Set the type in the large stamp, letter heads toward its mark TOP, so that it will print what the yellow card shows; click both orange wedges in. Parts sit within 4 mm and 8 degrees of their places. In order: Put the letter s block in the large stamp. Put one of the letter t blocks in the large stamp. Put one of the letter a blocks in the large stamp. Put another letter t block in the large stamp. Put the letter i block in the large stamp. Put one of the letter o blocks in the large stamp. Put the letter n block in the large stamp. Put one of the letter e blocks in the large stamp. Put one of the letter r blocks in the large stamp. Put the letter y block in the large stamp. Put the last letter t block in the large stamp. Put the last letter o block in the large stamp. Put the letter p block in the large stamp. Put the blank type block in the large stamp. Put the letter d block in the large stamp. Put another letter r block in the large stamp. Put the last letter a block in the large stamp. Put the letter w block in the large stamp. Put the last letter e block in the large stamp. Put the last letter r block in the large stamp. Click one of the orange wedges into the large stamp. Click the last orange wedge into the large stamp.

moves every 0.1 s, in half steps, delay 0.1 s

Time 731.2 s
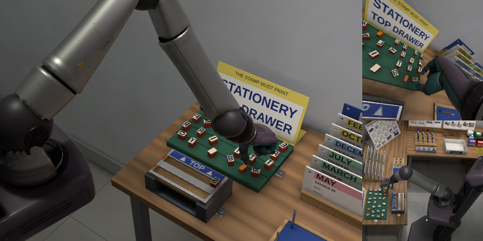C543 R539753493500600501574500567015t515525624i515568625m506543574r490540565l479539559e478628487

R549538530
R525524514501506498500
R509516505
R502514501
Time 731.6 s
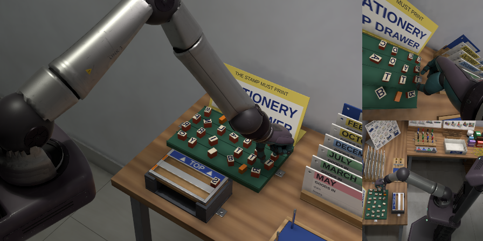C543 R552761501499600500581500559015t515525624i515568625m506543574r490541566l479539560e482636488

R500510500
hold
hold
hold
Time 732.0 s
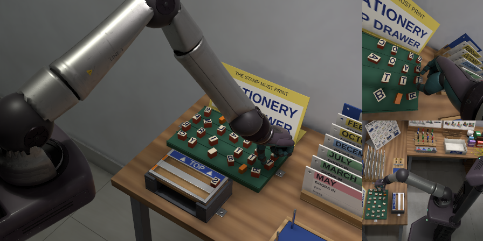C543 R552763501500600500581500558015t515525624i515568625m506543574r490541566l479539560e482639489

hold
R499502497
R499504496
R499508496
R499510496
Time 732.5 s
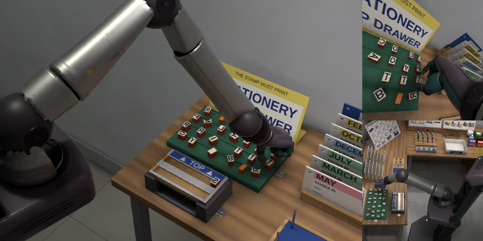C543 R552764501500600500581500558015t515525624i515568625m506543574r490541566l479539560e482639489

R499514497
R499516497e507514498
hold
hold
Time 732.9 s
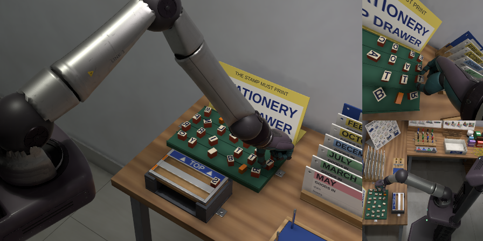C543 R552766501500600500581500558015t515525624i515568625m506543574r490541566l479539560e483641489

R498502499
hold
R498500499
hold
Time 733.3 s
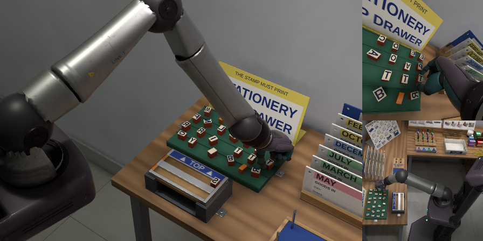C543 R552767501500600500581500558015t515525624i515568625m506543574r490541566l479539560e484642489

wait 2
R499500497t500505500i500495500
R499502497
Rt499505500i500494500
Rt499502500i500494500
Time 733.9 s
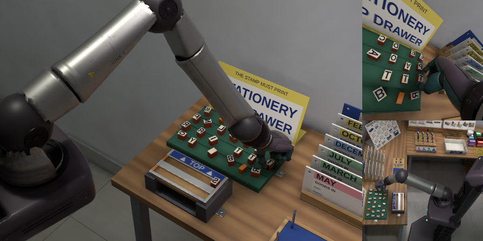C543 R552767501500600500581500558010t515529625i515565626m506543574r490541566l479539560e484642489

R499494497t500504499i500495499
R499484497t502510497i502489496m500500498r500500498l500501498
R499468497t502517494i503484494m500500497r500500497l501500497
R497452497t502517494l501501497
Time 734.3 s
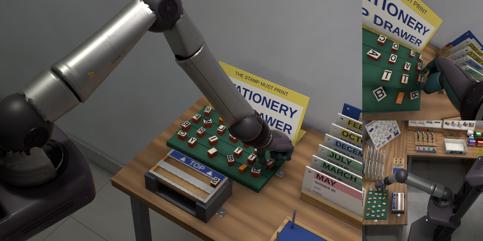C543 R552766501500600500581500558008t516530624i516562625m506543573r490541565l478539559e483641489

R487440494t501518495i502484495m500500497r500500497l501501497
R473434485m500500497r500500497
R446436470500496500500t501517495m500500497l500500498
R420440456500492500500i503483494m500500497r500500497l500500498
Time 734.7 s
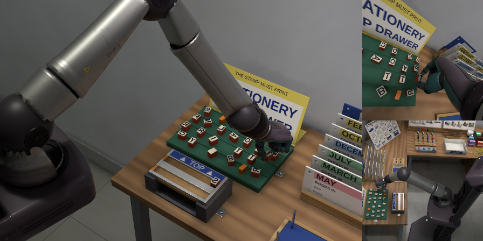C543 R550756499500600500581500558007t516531624i515563626m506543569r490541561l479540555e481633487

R396456444499490502500e455436496
R381470437499490502500m500500497r500501497l500501498e458448499
R374484433499490502500e463462503
R373494432500488500500m500500497l500501498e470476507
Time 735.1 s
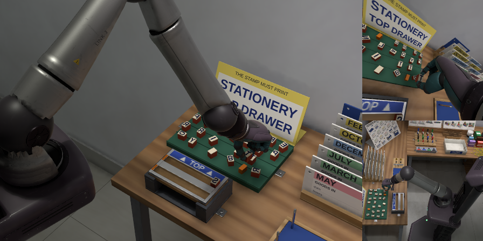C543 R536750492500600500579500562007t516531624i515563626m506544566r490541558l479540553e473623487

R384500436500490500500m500501498r499501499e481488509
R400502445500490500500
R430504461
R457506476
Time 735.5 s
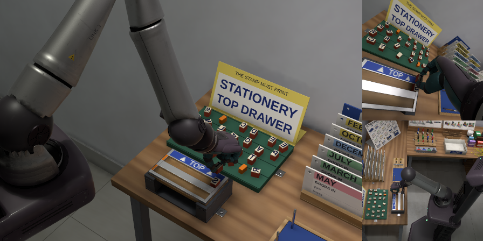C543 R515749481501600500574500567008t516531624i515563626m506544563r490542557l478541551e469620489

R481508488
hold
R497506497
hold
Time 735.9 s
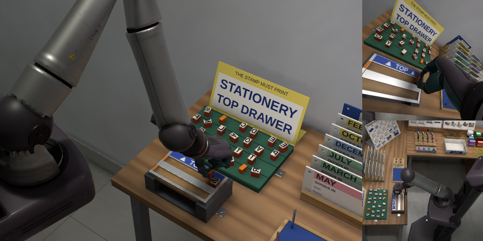C543 R511750479500600500574500568008t516531624i515563626m506544563r490542556l478541551e469621490

hold
hold
R501500498
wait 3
R499504497503492499500
R499508496503486499500
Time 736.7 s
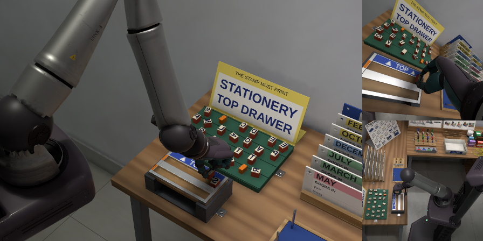C543 R511751479500600500574500568008t516531624i515563626m506544563r490542556l478541551e469621490

R500516494
R501522496503492499500
R499524496
R501524496
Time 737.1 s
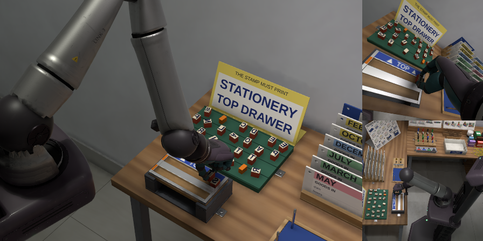C543 R511753479501600501569499572008t516531624i515563626m506544563r490542556l478541551e472625490

R501518496
R504514495
hold
hold
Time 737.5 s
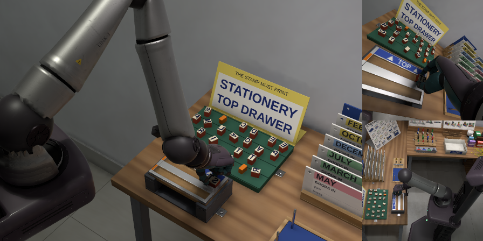C543 R511757478501600501569498572008t516531624i515562625m506544563r490542556l478541551e474628491

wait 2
Rt500508498i501491498
Rt499500500i500499500
Rt500498500i500502500
Rt500496500i500504500
Rt500494500i500507500m500500502r500500502l500499501
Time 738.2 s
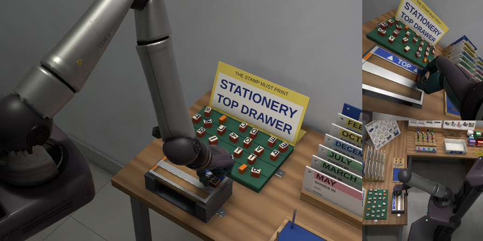C543 R512757478501600501569498572010t516529625i515564626m506544563r490542556l478541551e475629491

Rt499494500m500497504r500500504l500499504
Rt499494500i500503500m500498507r500499503l500499503
Rm500499507r500498506l501499505
R498494499m500501506r500499505l501499504
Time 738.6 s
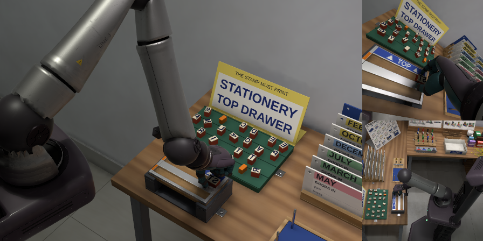C543 R512757478501600501569498572018t516523624i515570626m506542567r490542560l478540554e475629491

R498486499t499499500m500500502r500499505l501499504
R499476497t499501500m500501502
R499472497t500502500
R501472504500506500500l500500501
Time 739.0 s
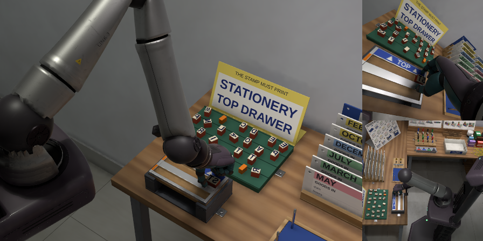C543 R512755478501600501569498572020t515521624i516570626m506543572r490540566l479539559e474627490

R505474516499516502500t500502500
R513482538500536500500t500501500m500500501
R524488562500562500500
R530496585500584500500e390502576
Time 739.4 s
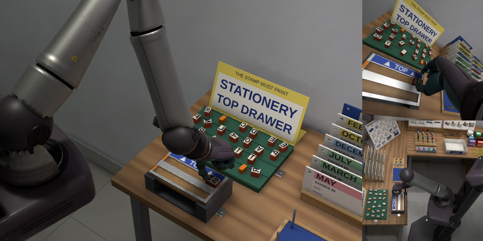C543 R513751480501600501575499567018t515523624i516570626m506543574r490540566l478539560e469622491

R533498601499598502500e356528603
R533500609499606502500e342552609
R538496617500612500500
R541502622499616497500
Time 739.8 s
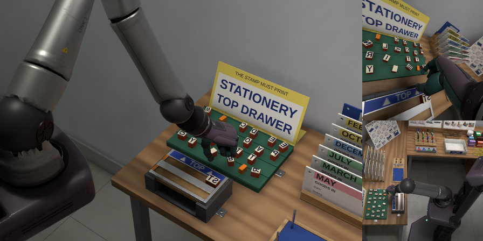C543 R518751495499600500597501522018t515523624i516570626m506543574r490540566l478539560e450625504

R543516623499620497500
R540532618499616497500
R536548606499606497500
R530550585498586499500
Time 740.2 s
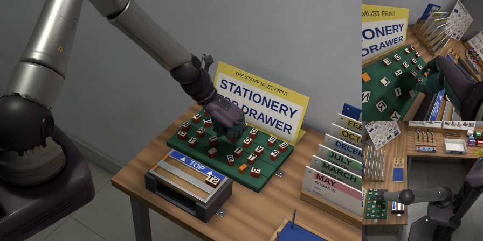C543 R525754515500600501591500458018t515523624i516570626m506543574r490540566l478539560e444634512

R518538554500558500500e575568494
R510522528500532500500e551540491
R503514509e532520491
R499512502e521512494
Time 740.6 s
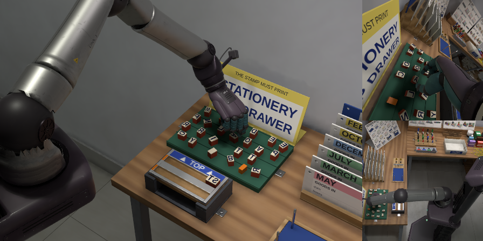C543 R529761527500600500567500426018t515523624i516570626m506543574r490540566l478539560e455646512

R501510498e519508493
R501506498e514504494
hold
hold
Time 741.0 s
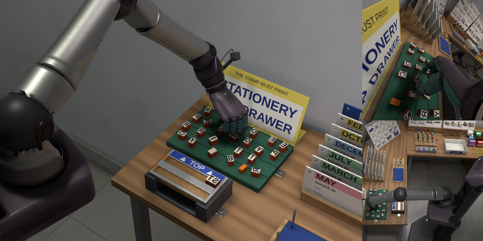C543 R529763527500600500566500425018t515523624i516570626m506543574r490540566l478539560e458647511

hold
R502502494500502500500
R504506493500504500500e517506493
R504510493e519508491
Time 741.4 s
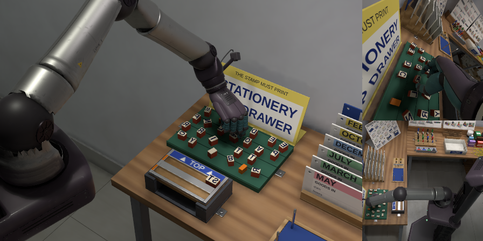C543 R530763527500600500566500425018t515523624i516570626m506543574r490540566l478539560e459647511

R503512497e522508490
R501516498e519512493
R499516497
R499512497
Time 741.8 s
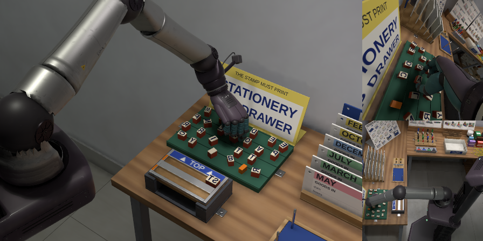C543 R530765527500600500565499424018t515523624i516570626m506543574r490540566l478539560e462649509

hold
hold
R501500498
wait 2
R499500497t500505500i499494499
R499502497502500501500e511500493
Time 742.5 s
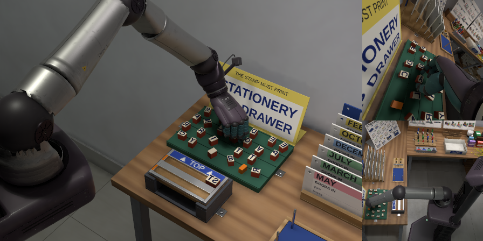C543 R530767527500600500565499424018t515523624i516570626m506543574r490540566l478539560e463650509

Ri500494500e513500492
Rt500504500i500496500
R501492496t500504500i501496500
R499484497t500501500e509488492
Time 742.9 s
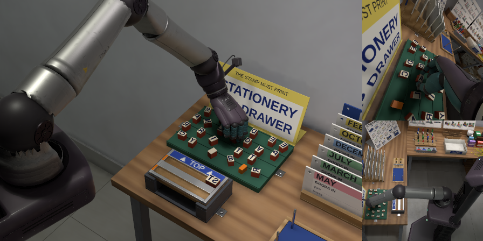C543 R530767527500600500565500424010t515528624i515564626m506543574r490540566l478539560e464650508

R499468497t501505498i501493498m500500499r500501499l501500499e513474485
R499452496500498500500t501512496i501487496m500500497r500500497l501500497e519458474
R496440486500488500500t501517494i502484494e517436466
R489434474500474500500m500500497r500500497l501500497e506418462
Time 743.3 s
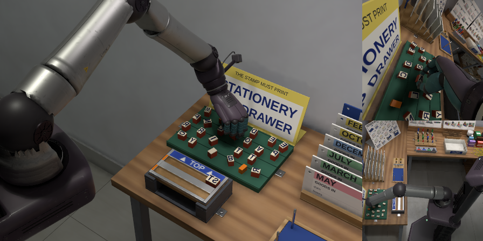C543 R530763527500600500565500424008t515530624i515562625m506543573r490540565l479539559e466646506

R478434451500446500500t502516495i503484494m500500497r500500497l501501497
R467440431500424500500i503484495m500500497
R463456425500420500500m500500497r500500497l500500498
R465474432500430500500m500500497r500501497l500500498
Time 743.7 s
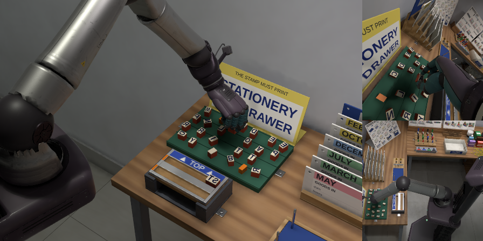C543 R528753521501600500582500442007t515530624i516562625m506543569r490540561l479540555e464630500

R469488444499442502500e443466509
R476494450500446500500m500500497r500501498l500501498e425490533
R476494450499452502500e417508545
R477496453497462501500e459498518
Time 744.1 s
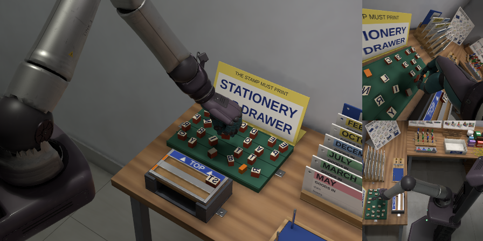C543 R523750511501600500597499476007t515530624i516562625m507543566r490541558l479540553e454621500

R482498465497472501500m500501498r500501499l500501499e512482481
R489498475499476502500e554468450
R493498483502478501500e566468439
R493498483502478501500m500501499r500501499e561472440
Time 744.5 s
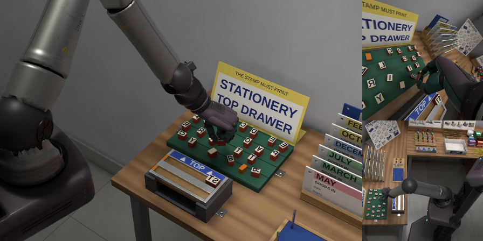C543 R520749505500600499600500495008t515530624i516562625m507544563r490542557l478541551e452619499

R490496484503478499500e556476442
R491498482502480501500
R491498482502480501500
R491498481502480501500
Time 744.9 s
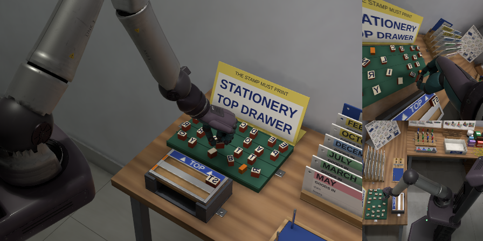C543 R518749503500600500600500508008t515530624i516562625m507545562r490542556l478541551e461615490

R491498481500480500500
R491498481500480500500
R491498481500480500500
R486500470502470501500
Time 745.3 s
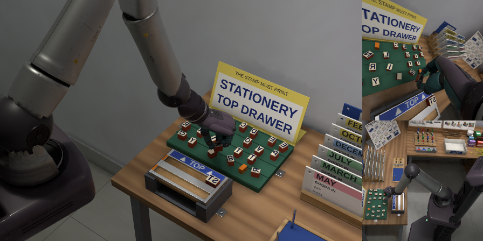C543 R517749500500600500598500519008t515530624i516562625m507545562r490542556l478541551e468613483

R479500453502450501500
R470498436502430501500
R465498426502418501500
R460500422502412501500t503516495r499501500
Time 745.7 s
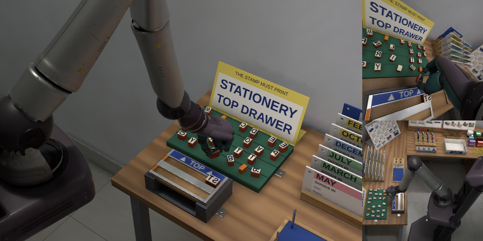C543 R514749494500600499591501542008t515530624i516562625m507545562r490542556l478541551e477611468

R465502432502424501500
R476504450502446501500
R486504472502470501500
R492506487502486501500
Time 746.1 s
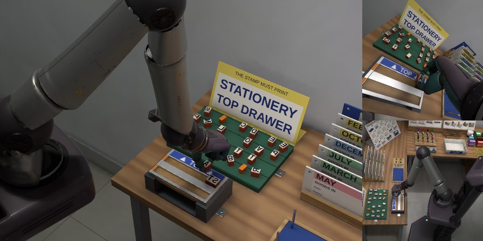C543 R509750483500600499565501576008t516530624i516562625m507545562r490543556l478541551e486612442

R495506494
R497506497
hold
hold
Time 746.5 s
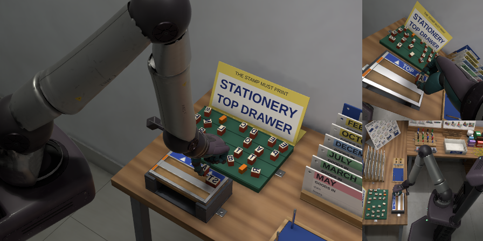C543 R508751481500600500560500580008t516530624i516562625m507545562r490543556l478541551e488614438

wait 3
R498500499
hold
hold
R498504499501500496500
R499510497502502492500
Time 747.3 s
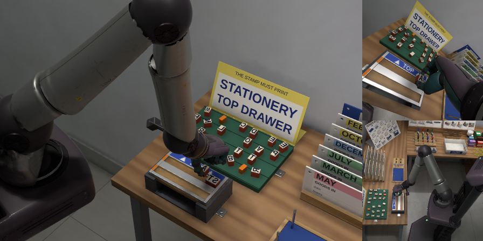C543 R508751481500600500560500580008t516530624i516562625m507545562r490543556l478541551e488614438

R499518497
R499524497
R501524498
R501522496
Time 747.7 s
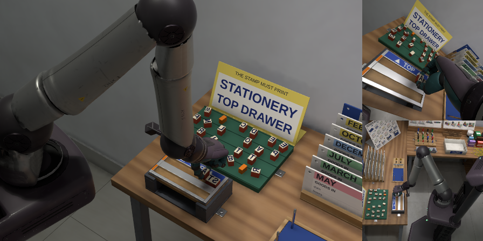C543 R508754481503600501561498579008t516530624i516562625m507545562r490543556l478541551e490616440

R501518496
R503512497
R501508498
hold
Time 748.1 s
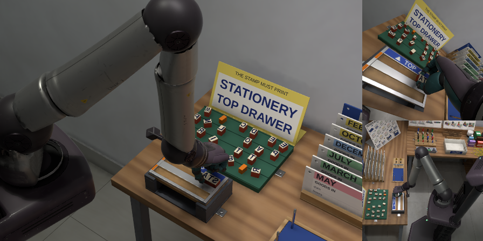C543 R509757481503600501561497579008t516530624i516562625m507545562r490543556l478541551e492620441

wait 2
Rt501508498i501492497
Rt500501500i500499500
Rt500498500i500502500
Rt500496500i500504500
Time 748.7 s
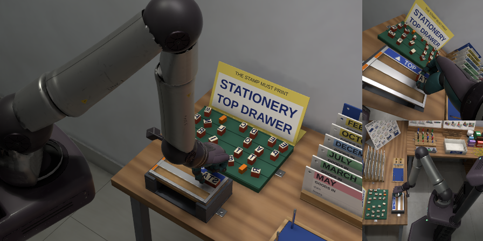C543 R509757481503600501561497579009t516530624i516562625m507545562r490543556l478541551e493620441

Rt500496500
hold
Ri500502500
Rt500496500
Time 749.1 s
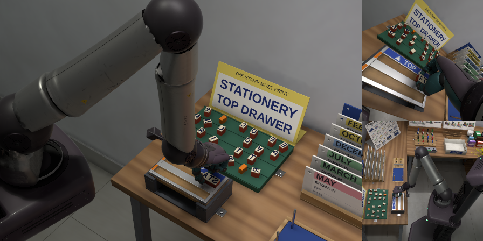C543 R509757481503600501561497579012t516528623i516565625m507545562r490543556l478541551e493620441

R499496497t500496501
R499488497t500496501
R499478497
R498470499t500501500i500501500m500499503r500499502l500499501
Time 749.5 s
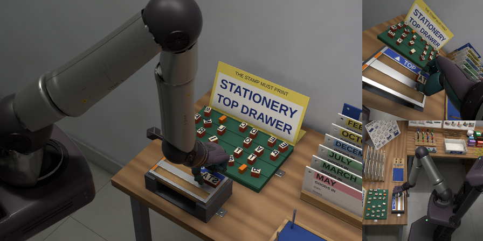C543 R509756481503600501561497579017t516524624i516567625m507545562r490543556l478541551e492620440

R503470505500498500500t499501500i499501500m500498507r500498504l500499503
R511472518500496500500i499501500m500499508r500498507l501497504
R529480541500492500500m500499507l501499505
R551488571499488502500m500500502
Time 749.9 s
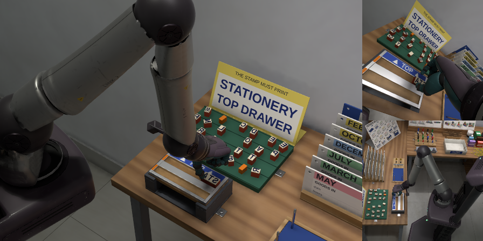C543 R510752482503600501560498580016t515525624i515568625m507543570r490541562l478539555e489616439

R572498598499484504500m500500502r500500502l500501503
R586510618499482504500m500500502r500500502l500500502
R590528621499480502500
R582550612499482502500m500500502r500500501l501500501
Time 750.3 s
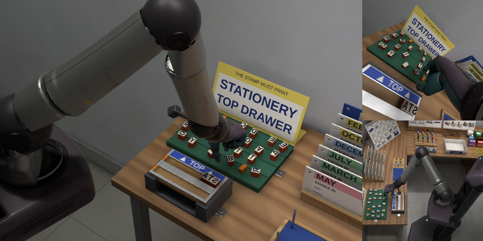C543 R520752495501600501553499585016t515525624i515568625m507543572r490541565l478539558e492619441

R565556588499486502500l501500501
R541544557
R521528528
R507516511501498498500
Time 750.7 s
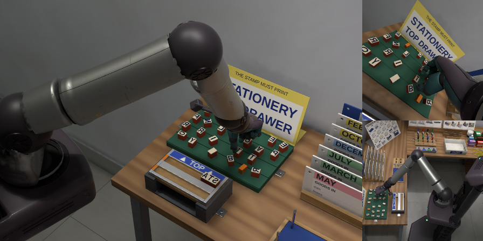C543 R532760512499600500545501589016t515525624i515568625m507543574r490541566l479539559e501635441

R501512503
R500510500
hold
hold
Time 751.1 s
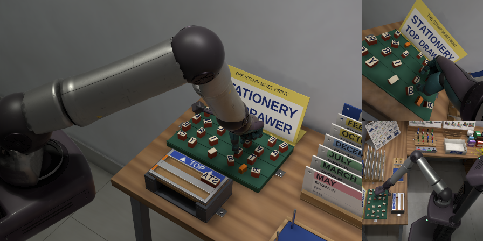C543 R533763513500600500545500589016t515525624i515568625m507543574r490541566l479539559e502638442

hold
hold
R496508499
R496516499
R496520499
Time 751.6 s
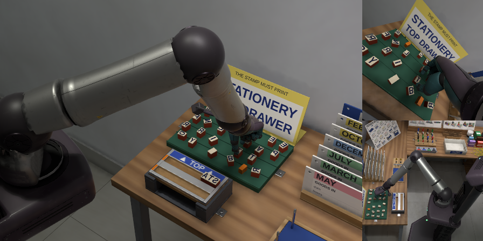C543 R533764513500600500545500589016t515525624i515568625m507543574r490541566l479539559e502638443

R496520499
R498512499
hold
hold
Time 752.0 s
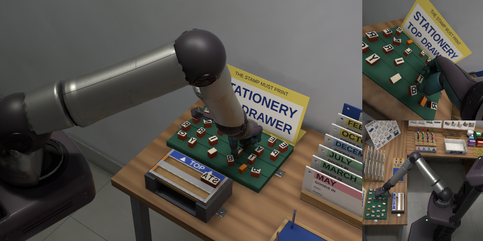C543 R532767513500600500545500589016t515525624i515568625m507543574r490541566l479539559e503640444

hold
R499502497500498500500t500504500i500496500
hold
R499502497t500504500i500496500
Rt500503500i500496500
